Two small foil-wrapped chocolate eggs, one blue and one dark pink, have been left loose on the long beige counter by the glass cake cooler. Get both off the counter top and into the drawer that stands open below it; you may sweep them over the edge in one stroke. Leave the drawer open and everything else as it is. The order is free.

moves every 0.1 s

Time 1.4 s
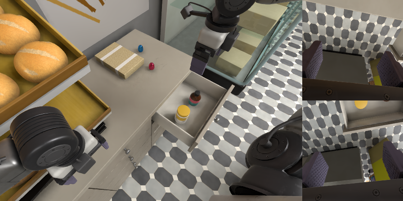C558 R539576336500600500562500579094e618519318 L458601270500600500562500579094e403565211

hold
B500498504
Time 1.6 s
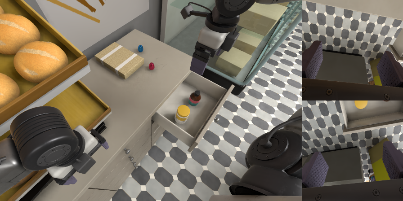C558 R538576336500600500562500579094e618519318 L458601270500600500562500579094e403565211

B500492514
B500484529
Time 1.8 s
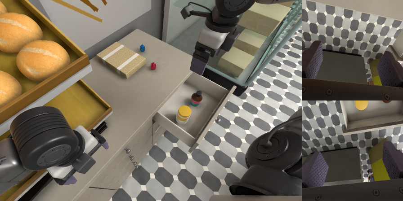C558 R538576336500600500561500579094e618519318 L458601270500600500561500579094e403565211

B500476544
B499468557
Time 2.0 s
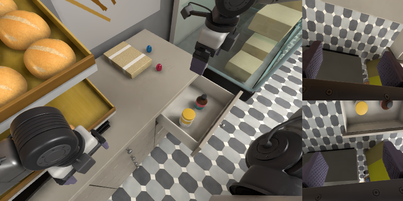C558 R536579335500600500561500580094e616522316 L456604269500600500561500580094e401568210

B497462567
B495459574
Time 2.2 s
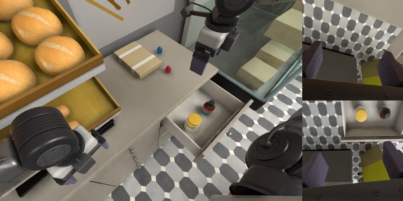C558 R534580333500600500561500580094e615523312 L454605266500600500561500580094e398569208

B493457578
B491457578
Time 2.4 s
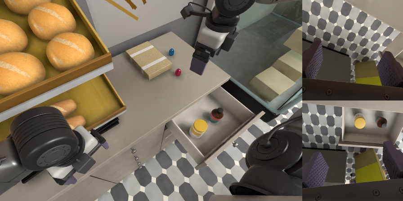C557 R535577336500600500560500580094e616520316 L456602269500600500560500580094e400566211

B488459575
B487463570
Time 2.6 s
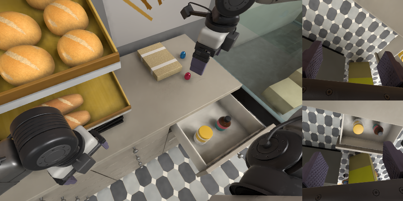C557 R537577334500600500560500580094e618520314 L458602267500600500560500580094e402566209

B487468562
B489475550
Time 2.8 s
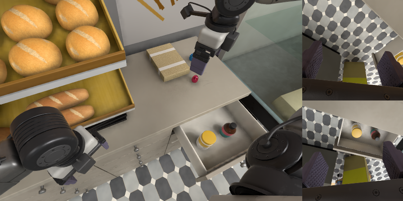C558 R539577334500600500561500579094e619520315 L459602269500600500561500579094e403566211

B491482536
B494490521
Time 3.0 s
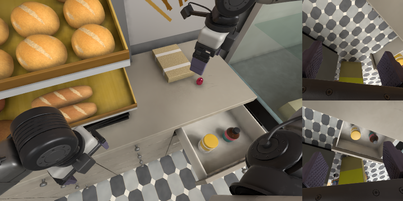C558 R542576329500600500561500579094e622519311 L462601264500600500561500579094e406565205

hold
hold
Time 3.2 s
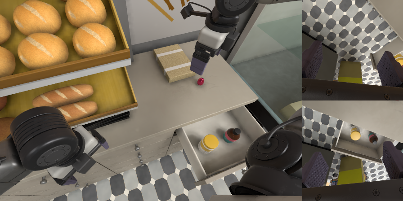C558 R543576329500600500562500578094e622519311 L462601264500600500562500578094e406565205

hold
hold
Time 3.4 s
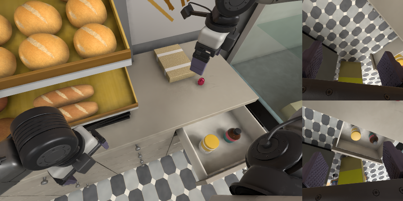C558 R543576329500600500562500578094e622519311 L462601264500600500562500578094e407565205

hold
hold
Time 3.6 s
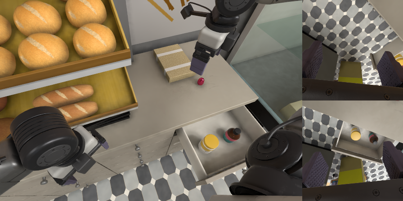C558 R543576329500600500562500578094e622519311 L462601264500600500562500578094e406565205

hold
R503505504500505500460
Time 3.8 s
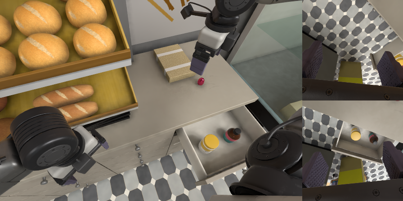C558 R543576329500600500562500578094e622519311 L462601264500600500562500578094e406565205

R506511509500511500460
R509517514500515500460
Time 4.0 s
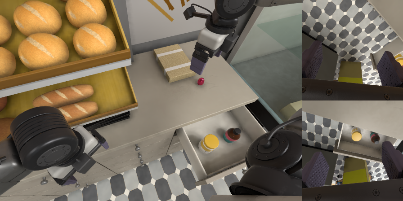C558 R544579331500600500569500572087e622519311 L462601264500600500562500578094e406565205

R511520518500516500460
R512524521500516500460
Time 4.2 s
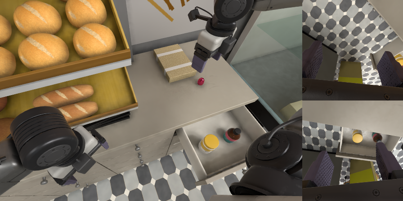C558 R547583335500600499577500563069e623520311 L462601264500600500562500578094e406565205

R513527521500517500460
R514528521500518500462
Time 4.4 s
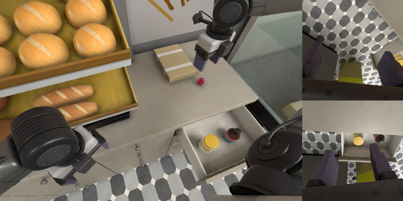C558 R549589340500600499585501553051e623521311 L462601264500600500562500578094e406565205

R514528522501519500500
R514529522501519500500
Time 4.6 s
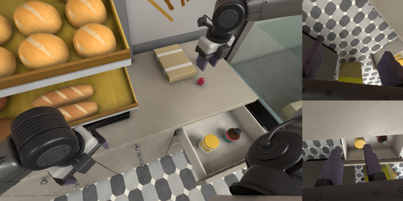C558 R552595344500600500591500541033e623522312 L462601264500600500562500578094e406565205

R513529521500520500500
R513529520500520500500
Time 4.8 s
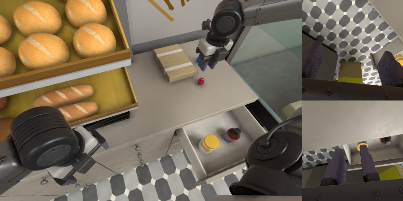C558 R555601349500600499596501528027e622523314 L462601264500600500562500578094e406565205

R513529521500520500500
R512530520501520500500
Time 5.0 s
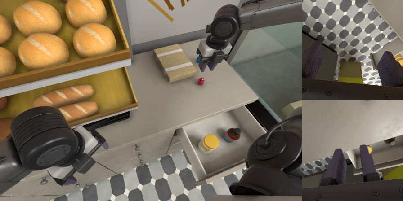C558 R558607353500600499599501514027e622525316 L462601264500600500562500578094e406565205

R512531520501520499500
R512531519500519499500
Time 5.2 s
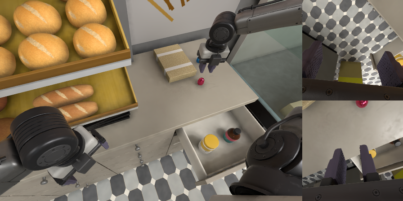C558 R560614357500600500600500500027e621527318 L462601264500600500562500578094e406565205

R512531519500519500500
R512531518501518500500
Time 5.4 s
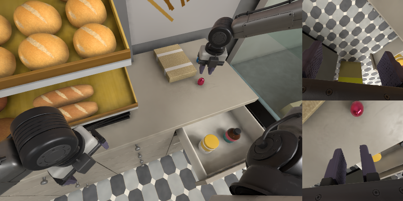C558 R562620361500600500599500486027e620531321 L462601264500600500562500578094e406565205

R511531518501518500500
R510530516500517500500
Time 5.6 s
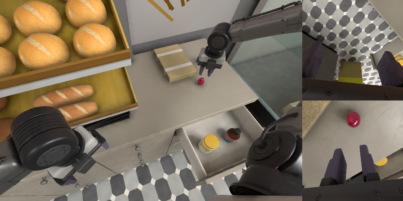C558 R565627364500600500596500474027e619534323 L462601264500600500562500578094e406565205

R508527514500516500500
R507523511500515500500
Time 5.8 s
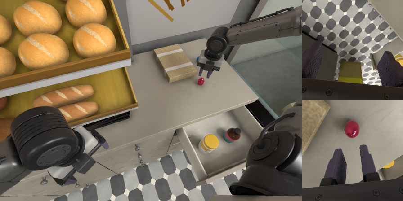C558 R566632367500600500593500463027e619538325 L462601264500600500562500578094e406565205

R505517509501513500500
R503509505501508500500
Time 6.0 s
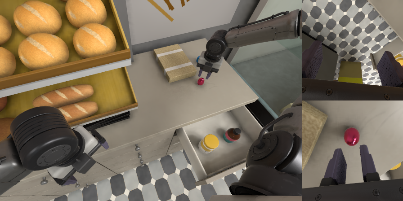C558 R567635369500600500589500455027e619541327 L462601264500600500562500578094e406565205

hold
hold
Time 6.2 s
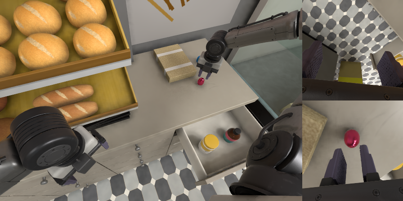C558 R567635369500600500589500454027e619541327 L462601264500600500562500578094e406565205

hold
R500500500
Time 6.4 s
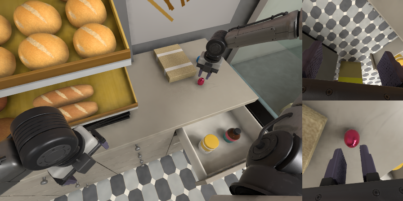C558 R567635369500600500589500454027e619541327 L462601264500600500562500578094e406565205

R501500501
R505501509
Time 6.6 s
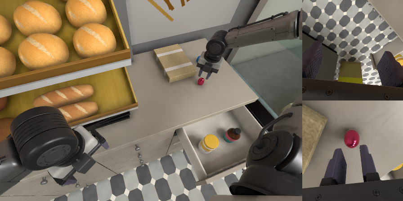C558 R568635369500600500589500454027e619541327 L462601264500600500562500578094e406565205

R509503518
R513510526
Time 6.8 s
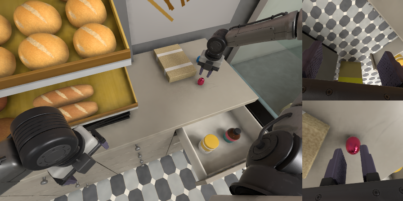C558 R570636374500600500589500454027e619543327 L462601264500600500562500578094e406565205

R514519527
R510528519
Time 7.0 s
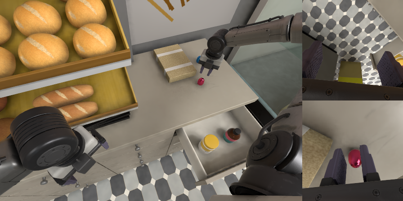C558 R572639378500600500589500454027e619547329 L462601264500600500562500578094e406565205

R504531507
R497526495500500500500
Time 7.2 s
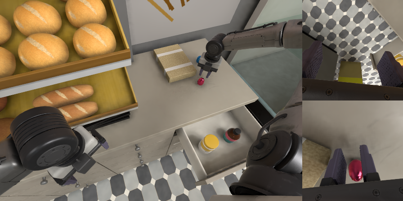C558 R573647380500600500589500454027e618553330 L462601264500600500562500578094e406565205

R493516487500499500500
R489507483500492500500
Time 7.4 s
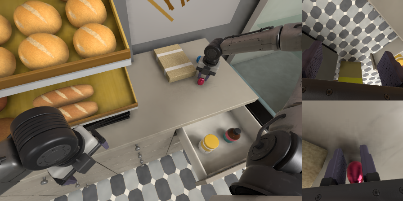C558 R571650377500600500590500456027e618555331 L462601264500600500562500578094e406565205

R488502483500485500500
R488500483500481500500
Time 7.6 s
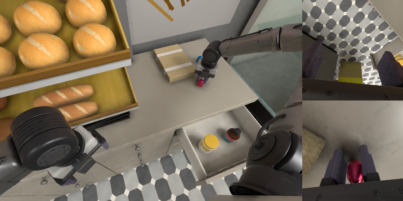C558 R569650373500600500594500467027e618555331 L462601264500600500562500578094e406565205

R489500482500481500500
R491500482500481500500
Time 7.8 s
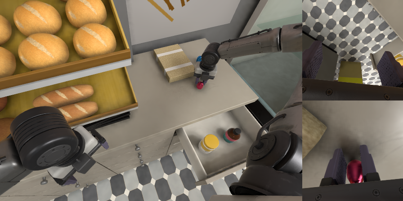C558 R566650369500600500598500480027e618554331 L462601264500600500562500578094e406565205

R492500481500481500500
R494500481500480500500
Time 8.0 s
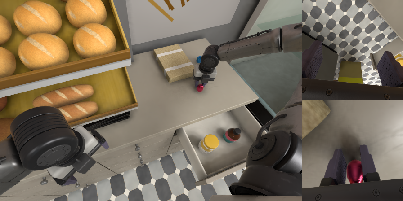C558 R565650366500600500600500494027e618553330 L462601264500600500562500578094e406565205

R495500481500480500500
R496500480500480500500
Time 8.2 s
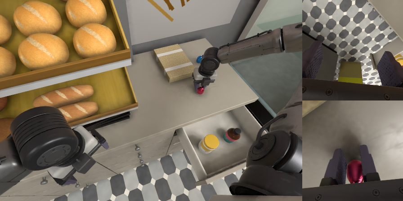C558 R564650362500600501600500508027e618551330 L462601264500600500562500578094e406565205

R498500480500481500500
R499500480499481500500
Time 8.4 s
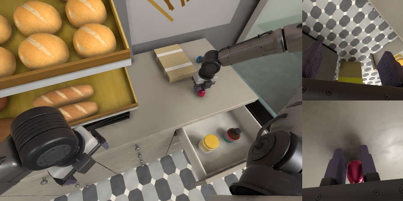C558 R564650358500600501598500522027e618550330 L462601264500600500562500578094e406565205

R500500480499481500500
R502500480500481500500
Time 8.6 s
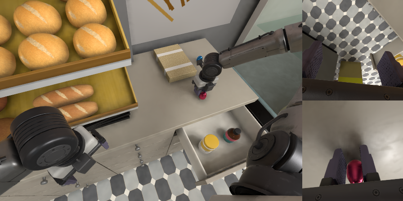C558 R564650353500600500594500535027e618548329 L462601264500600500562500578094e406565205

R504500479500482500500
R510500473500487500500e497480496
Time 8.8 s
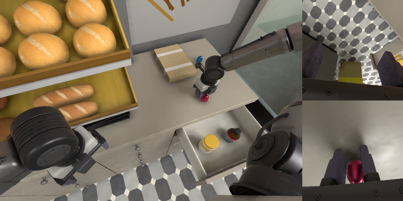C558 R565650349500600500589500546027e618546329 L462601264500600500562500578094e406565205

R516500466500494500500
R519500464
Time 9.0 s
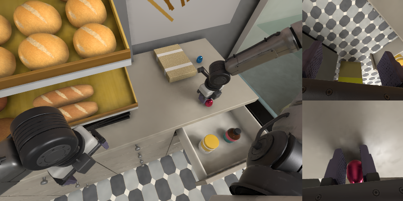C558 R569650342500600500587500549027e617540328 L462601264500600500562500578094e406565205

R518500467
R516500472
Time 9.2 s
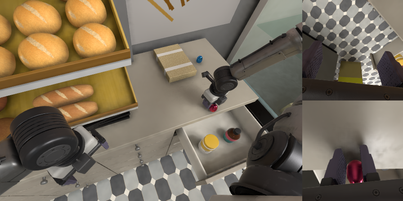C558 R572650335500600501587500549027e617537326 L462601264500600500562500578094e406565205

R513500477
R510500481
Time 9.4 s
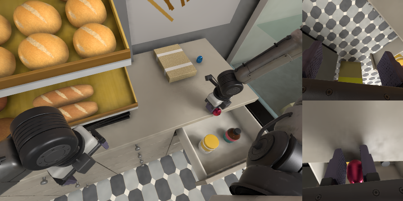C558 R575650331500600501587500549027e618535325 L462601264500600500562500578094e406565205

R509500484
R505500491
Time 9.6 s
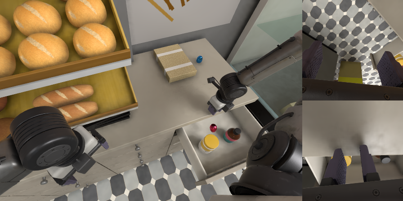C558 R577650328500600500587500549027e618533324 L462601264500600500562500578094e406565205

hold
R500500500
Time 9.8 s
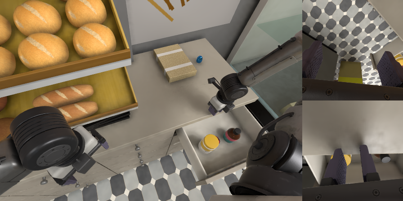C558 R577650328500600500587500549027e618533324 L462601264500600500562500578094e406565205

hold
hold
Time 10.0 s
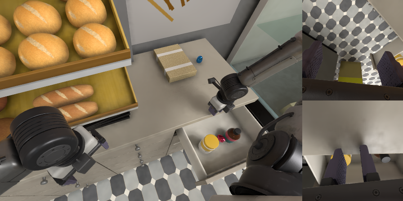C558 R577650327500600500587500549027e618533324 L462601264500600500562500578094e406565205

hold
hold
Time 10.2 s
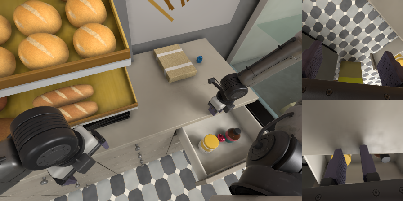C558 R577650327500600500587500549027e618533324 L462601264500600500562500578094e406565205

R499495513500502500500
R499491527500504500500
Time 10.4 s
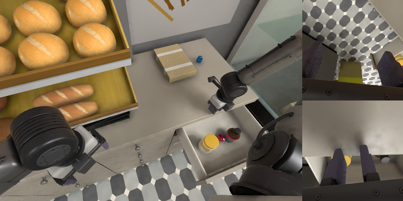C558 R577649331500600500588500547027e618533324 L462601264500600500562500578094e406565205

R498486542500505500500
R498484550500506500500
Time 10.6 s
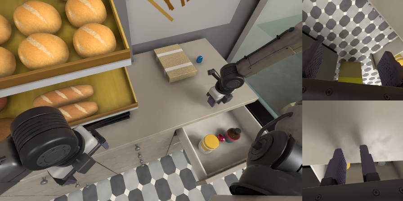C558 R576646340500600500590500544027e616530324 L462601264500600500562500578094e406565205

R497483556500507500500
R498485557500507500500
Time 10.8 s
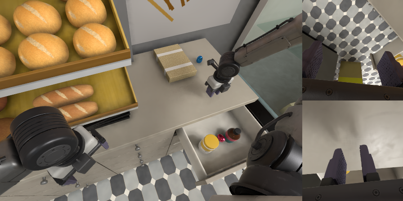C558 R576643351500600500592500539027e615530324 L462601264500600500562500578094e406565205

R497487557500507500500
R497489557500508500500
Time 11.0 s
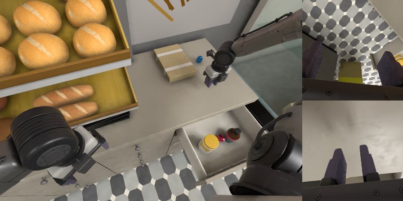C558 R575640363500600500594500535027e616533325 L462601264500600500562500578094e406565205

R497490558500508500500
R498492559501508500500
